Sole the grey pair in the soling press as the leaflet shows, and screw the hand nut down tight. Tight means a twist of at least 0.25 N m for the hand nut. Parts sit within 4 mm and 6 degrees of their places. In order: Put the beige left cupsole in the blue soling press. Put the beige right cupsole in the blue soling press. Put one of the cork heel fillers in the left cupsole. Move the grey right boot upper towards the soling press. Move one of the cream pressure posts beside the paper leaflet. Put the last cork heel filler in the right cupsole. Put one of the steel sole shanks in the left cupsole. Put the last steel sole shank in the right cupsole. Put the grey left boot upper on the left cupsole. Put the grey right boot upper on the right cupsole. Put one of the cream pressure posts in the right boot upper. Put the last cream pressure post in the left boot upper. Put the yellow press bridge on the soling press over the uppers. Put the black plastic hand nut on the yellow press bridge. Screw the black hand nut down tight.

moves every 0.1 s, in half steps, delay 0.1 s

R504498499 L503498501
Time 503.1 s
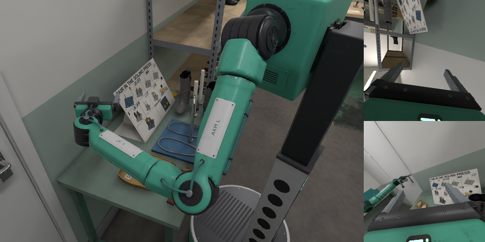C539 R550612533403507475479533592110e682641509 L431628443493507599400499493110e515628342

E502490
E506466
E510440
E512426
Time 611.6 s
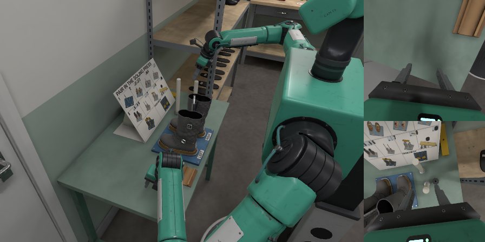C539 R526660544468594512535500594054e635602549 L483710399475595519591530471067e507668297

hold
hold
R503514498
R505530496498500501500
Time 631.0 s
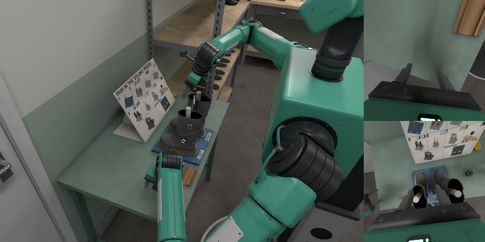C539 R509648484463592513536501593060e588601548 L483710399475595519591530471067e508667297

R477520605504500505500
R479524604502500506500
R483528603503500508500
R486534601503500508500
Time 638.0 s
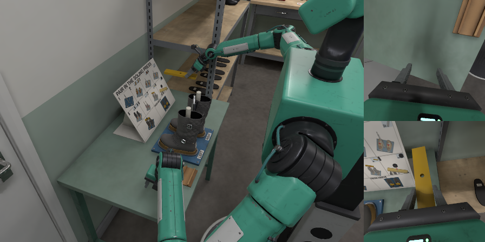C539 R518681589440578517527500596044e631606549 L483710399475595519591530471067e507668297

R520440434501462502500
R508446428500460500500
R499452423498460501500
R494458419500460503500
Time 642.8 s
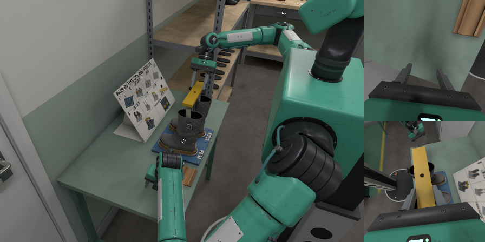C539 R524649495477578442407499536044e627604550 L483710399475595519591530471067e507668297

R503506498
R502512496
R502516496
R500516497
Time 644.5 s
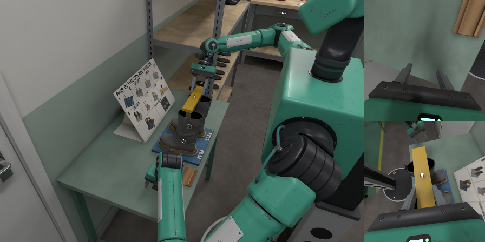C539 R525655495476579443407498536044e627605550 L483710399475595519591530471067e507668297

hold
hold
R502490499
R502476499
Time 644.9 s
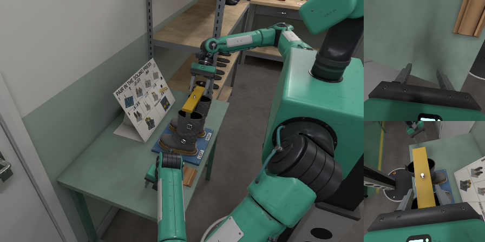C539 R525655495477579443407499536058e627605550 L483710399475595519591530471067e507668297

R502460506504494502500
R502452519512486506500
R501458542517480510517e497482502
R503478570520476510500
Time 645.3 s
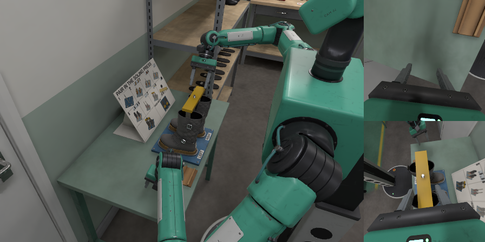C539 R525646498478581446405494529058e627603550 L483710399475595519591530471067e507668297

R504504585523472510500
R506530584522470509500
R507548575522470509500
R508562567523470507500
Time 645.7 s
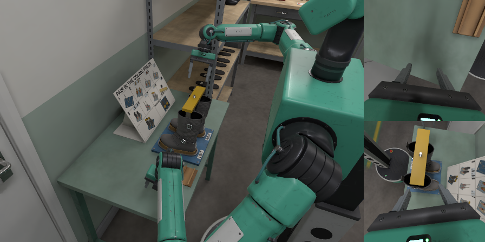C539 R526649516482588455402483507075e628602550 L483710399475595519591530471067e507668297

R509570558523470507500
R508574554522470506500
R507574552521468504500
R506576551521468504500
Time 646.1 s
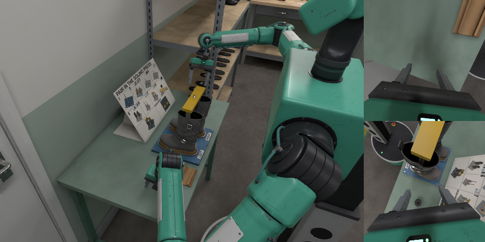C539 R527665530487593466404479481075e627604550 L483710399475595519591530471067e507668297

R507576552521468504500
R507574552520468503500
R505572554520468503500
R507572555520468500500e476510501
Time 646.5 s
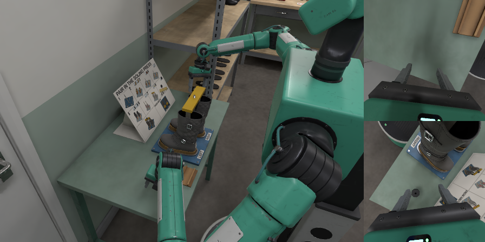C539 R528682542491597478412482455075e624607550 L483710399475595519591530471067e507668297

R505570554520468500500e470514500
R503572553519466498500
R504576545518468497500
R502578529516468498500
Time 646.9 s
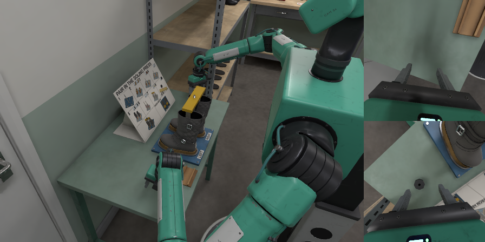C539 R529699554497599490427491433075e619611550 L483710399475595519591530471067e507668297

R502570513514472499500
R504556505512480499500
R501532502509486498500
R502512499
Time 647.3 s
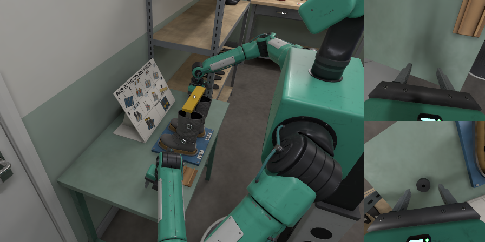C539 R530714558499600499440499420075e613617549 L483710399475595519591530471067e507668297

hold
hold
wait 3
R499496498
hold
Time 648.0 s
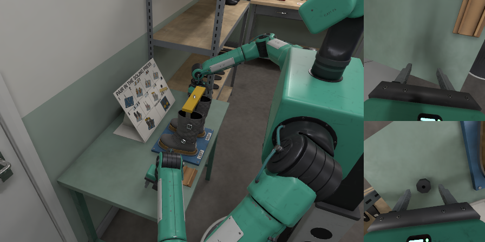C539 R530714558500600500441500419075e613617549 L483710399475595519591530471067e507668297

hold
hold
R504512499500502500500
R506526501500504500500
R504534499
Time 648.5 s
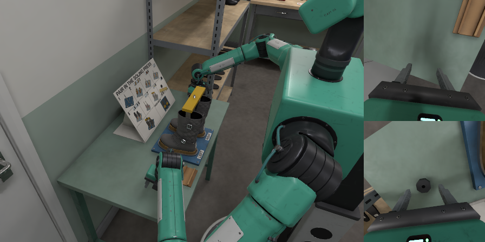C539 R530715558500600500441500419075e612618549 L483710399475595519591530471067e507668297

R503534498
R500526497
R500518497
R502508499
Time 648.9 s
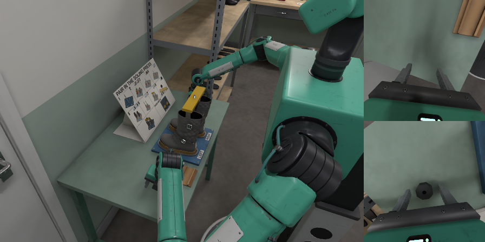C539 R530723558500600500440500420075e610621548 L483710399475595519591530471067e507668297

hold
hold
R500496497501500502460
R500496497501500502460
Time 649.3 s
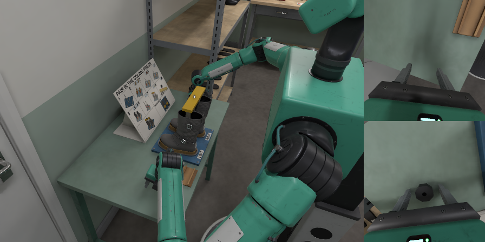C539 R530724558500600500440500420075e610622548 L483710399475595519591530471067e507668297

R502498499500500500460
R502498499500500500460
R502498499500500500490
R502498499500500500490
R502492499500500500490
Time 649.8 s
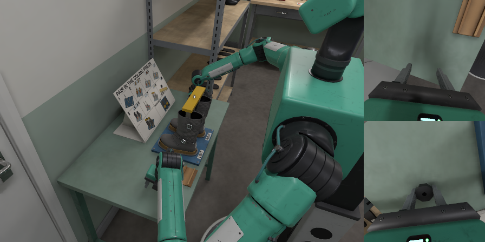C539 R530724558499600500440500420042e610622548 L483710399475595519591530471067e507668297

R500480497
R500462497
R502446499
R500450497
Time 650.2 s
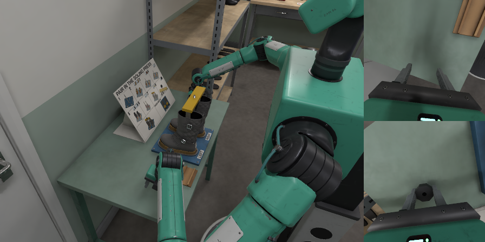C539 R530720558499600500440499420042e611620549 L483710399475595519591530471067e507668297

R500472497
hold
hold
hold
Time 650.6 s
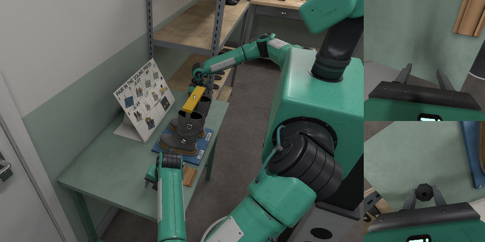C539 R530714558499600500440499420042e613617549 L483710399475595519591530471067e507668297

R500472497e500486503
R500442493500498500500
R497416482500492500500
R494402469500484500500
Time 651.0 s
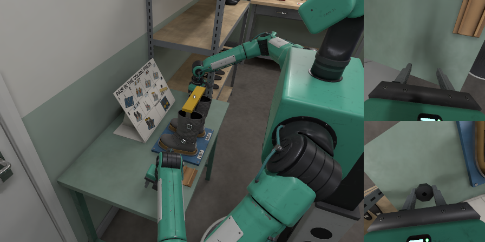C539 R530708558499600500441499420042e615614550 L483710399475595519591530471067e507668297

R493396458500476500500
R491398452500472500500
R489400446500470497500
R487400442500470497500
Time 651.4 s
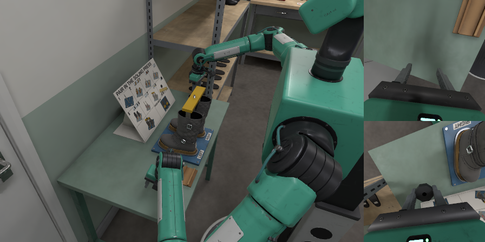C539 R528687549499600500454499411042e619609550 L483710399475595519591530471067e507668297

R485404441500470500500
R484406436500468500500
R484408432500468500500e468482501
R481414429499470498500e458476501
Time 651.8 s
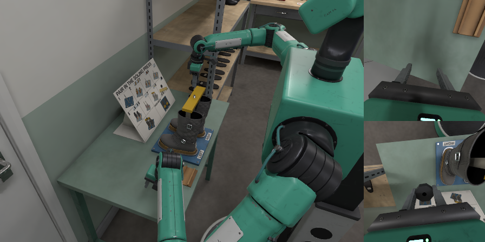C539 R525666537499600500476500403042e617605551 L483710399475595519591530471067e507668297

R476424418499470498500e447484500
R474438409500470500500e438490497
R473454402500470500500
R476468395500470500500
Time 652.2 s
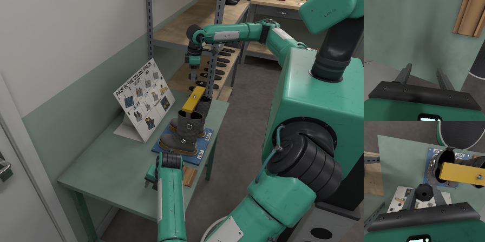C539 R520650520499600500499500400042e607601551 L483710399475595519591530471067e507668297

R485476394500470500500
R494480399499472498500
R500494424499478498500
R504510452500484500500
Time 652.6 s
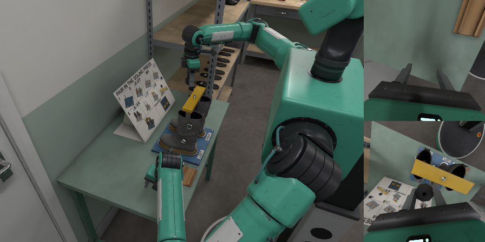C539 R516645497500600500522500402042e592600549 L483710399475595519591530471067e507668297

R506512478498490501500
hold
R502498499500500500500
hold
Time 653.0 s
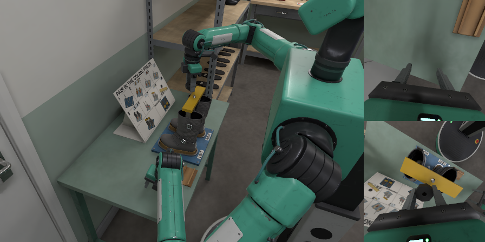C539 R516647491500600500530500404042e589602548 L483710399475595519591530471067e507668297

R502498496
R512498489
R520500477
R524504472498502501500
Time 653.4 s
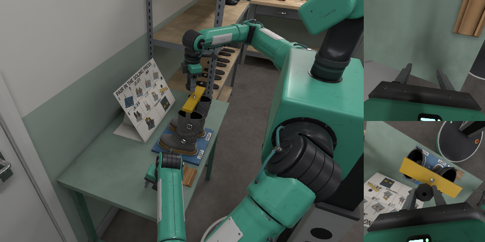C539 R517647490500600500529500404042e589602548 L483710399475595519591530471067e507668297

R521508474
R515512484
R508514491e500502500
R503508498e500500500
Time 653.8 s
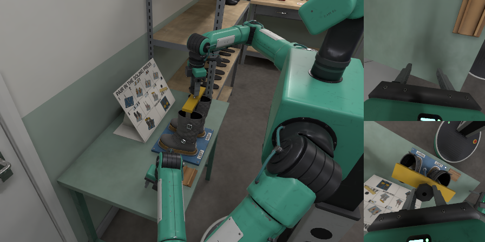C539 R521649485499600500528500404042e589603548 L483710399475595519591530471067e507668297

R502502499e496500498
Re497500500
hold
hold
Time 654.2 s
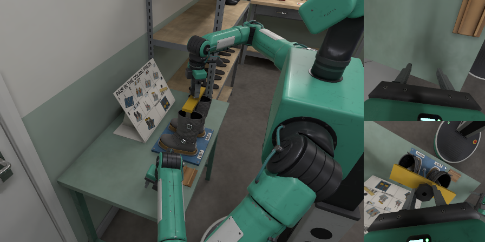C539 R521650485500600499528500404042e589602548 L483710399475595519591530471067e507668297

R502498499
R502500499
R502504499
R502506499
R502506499
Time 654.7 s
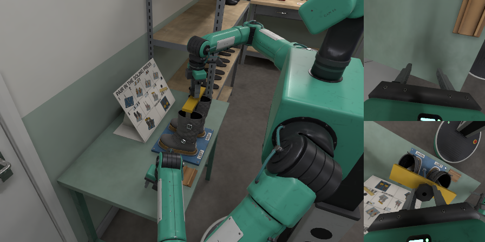C539 R521651485500600499528499404042e589603548 L483710399475595519591530471067e507668297

R502504499500508500500
R502502499500546500500
R502502499501586502500
R502502499500606500500
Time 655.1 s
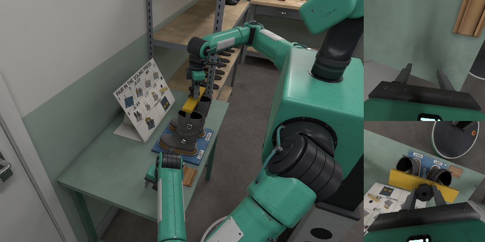C539 R521652485500600499506499400042e590603548 L483710399475595519591530471067e507668297

R502502499500610500500e496500498
R502502499501610502500
R502502499501610502500
R502502499500610500500e496498498
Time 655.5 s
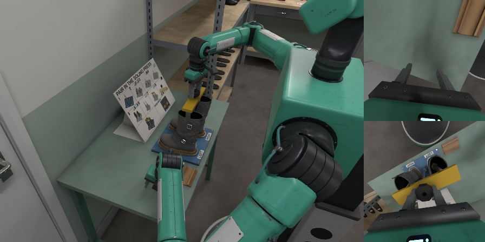C539 R521652485500600499431499427042e590604548 L483710399475595519591530471067e507668297

R502502499500610500500
R502502499501610502500
R502502499502612499500
R502502499502610499500
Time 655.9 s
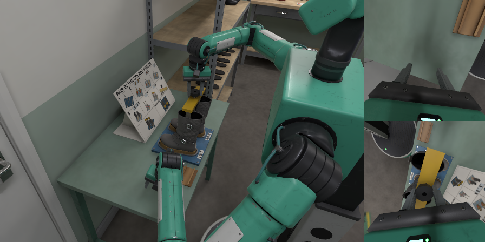C539 R521652485499600499400499501042e590604548 L483710399475595519591530471067e507668297

R503502500502610499500e497498500
R503502500502610499500
R503502500502610499500
R503502500502612499500
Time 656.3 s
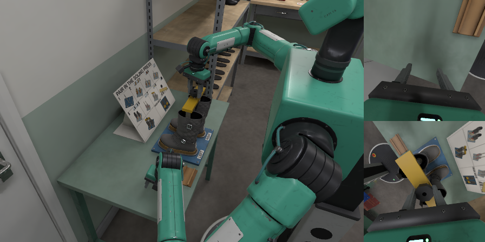C539 R521652485499600499433500574042e590604548 L483710399475595519591530471067e507668297

R502502499502612499500
R502502499500610500500e496498498
R503502498500610500500
R503502498502610499500
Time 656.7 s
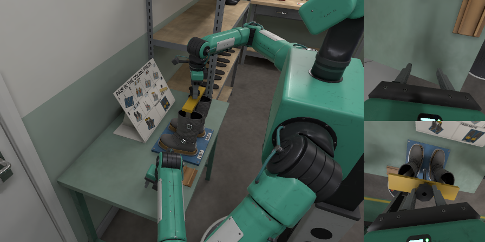C539 R521652485499600499509501600042e590604548 L483710399475595519591530471067e507668297

R503502498500610500500
R503502498500610500500e496498498
R503502498499610498500
R503502498500610500500
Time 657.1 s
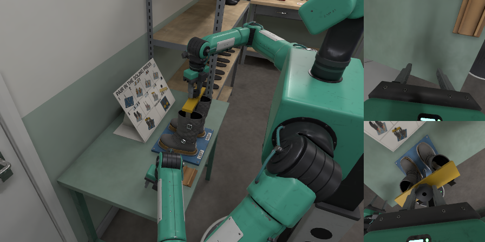C539 R521652485499600499579501561042e590604548 L483710399475595519591530471067e507668297

R503502498500610500500
R503502498500608500500
R503502498500602500500e496498498
R500502497500564500500
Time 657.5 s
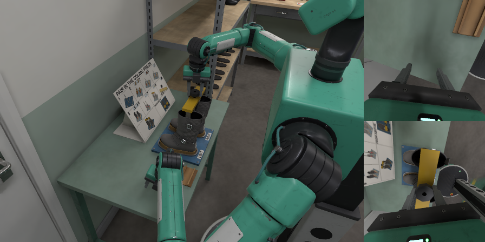C539 R521652486499600499599501485042e590605548 L483710399475595519591530471067e507668297

hold
R500502497500504500500
hold
hold
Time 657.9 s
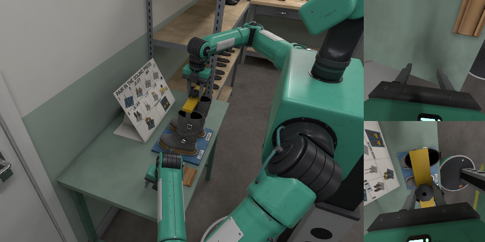C539 R521652486499600499594500466042e589604548 L483710399475595519591530471067e507668297

R502502499500500500512
hold
hold
hold
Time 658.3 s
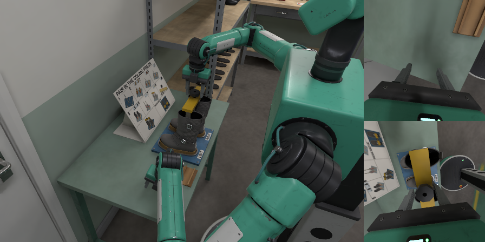C539 R521652486499600499594500466054e590604548 L483710399475595519591530471067e507668297

R503498498500492500500
R503498498500456500500
R502498496500418500500
R500498497500400500500
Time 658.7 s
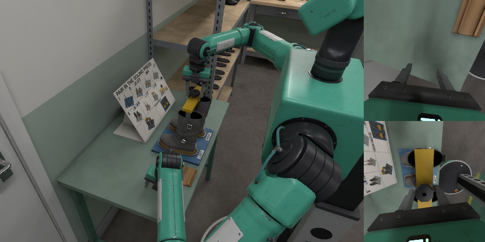C539 R521652485499600499599500488054e590605548 L483710399475595519591530471067e507668297

R502498499500396500500
R502498499500396500500e501498502
R502498499500396500500
R502498499500396500500
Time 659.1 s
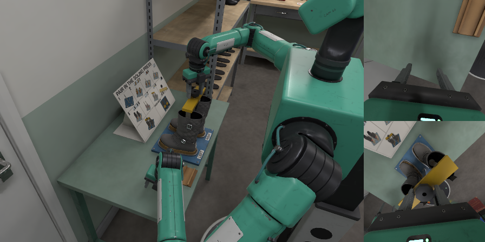C539 R521652485500600499579501561054e590605548 L483709399475595519591530471067e507668297

R502498499500396500500
R502496499500396500500e498492501
R502498499500396500500
R502498499500396500500
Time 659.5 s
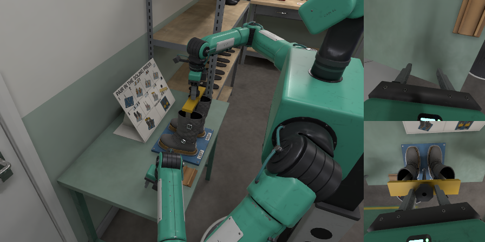C539 R521652485500600499512501599054e589604548 L483710399475595519591530471067e507668297

R502498499498396501500
R502498499500396500500
R503498498500396500500
R502498496500396500500e497496500
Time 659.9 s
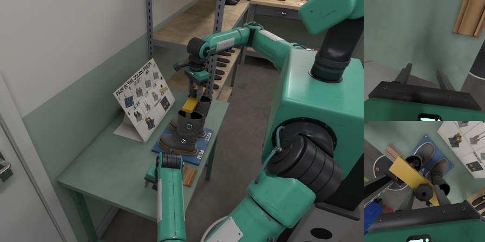C539 R521652485500600500438500579054e589604548 L483710399475595519591530471067e507668297

R502498499500398500500
R502498499500396500500
R502498499500396500500
R502498499500396500500
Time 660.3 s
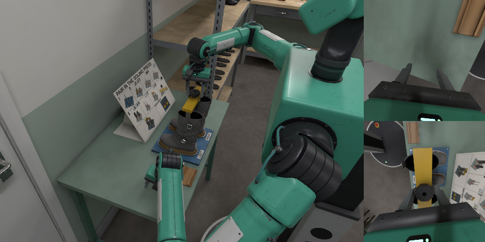C539 R521652485499600500401500512054e589604548 L483710399475595519591530471067e507668297

R502498499500396500500e496492498
R502498499500396500500
R502496499500398500500
R503498498500396500500
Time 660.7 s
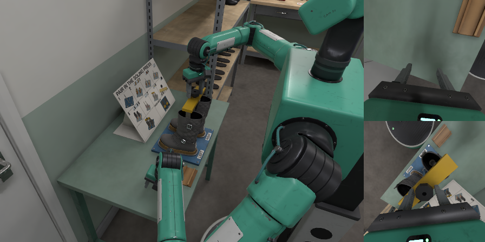C539 R521652485499600499421499439054e590603548 L483710399475595519591530471067e507668297

R502498499500396500500
R502498499500396500500
R500498497500396500500e497498500
R500498497500396500500
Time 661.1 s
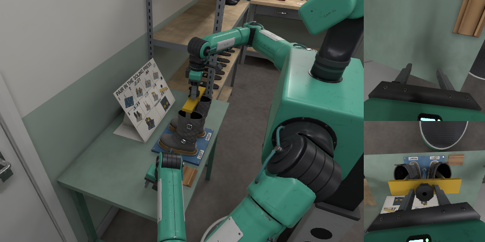C539 R521652485499600499488499401054e590604548 L483710399475595519591530471067e507668297

R502498499500404500500
R502498499502440499500
hold
R502498499500496500500
